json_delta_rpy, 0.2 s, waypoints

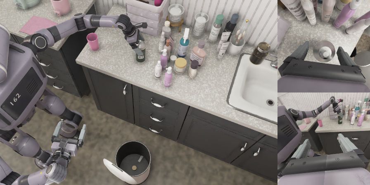R 434 -48 1065, -29 93 -22, 96 29 -4, 94. L 484 569 933, 42 14 -90, 32 -95 0, 94. Camera 868 -292 2074, -21 44 -87, 91 41 -1

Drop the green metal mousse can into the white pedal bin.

{"left": {"position": {"x": 3.0, "y": 0.9, "z": -10.0}, "grip": 0.57}}
